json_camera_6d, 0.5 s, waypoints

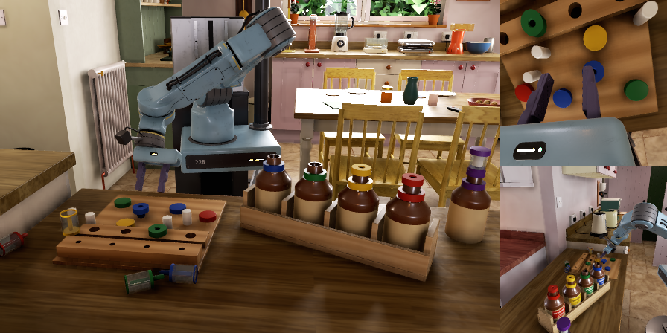R -246 43 960, -12 96 -23, -98 -8 19, 42. Base. Camera 464, 1 -94 -35
{"arm": {"position": [-0.246, 0.043, 0.960], "rotation": [-0.164, -0.252, -0.954, -0.979, -0.080, 0.190], "gripper": 0.042}, "base": [0.000, 0.000, 0.000]}

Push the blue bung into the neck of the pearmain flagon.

{"arm": {"position": [-0.275, 0.065, 0.978], "rotation": [-0.167, -0.250, -0.954, -0.978, -0.081, 0.192], "gripper": 0.042}, "base": [0.000, 0.000, 0.001]}
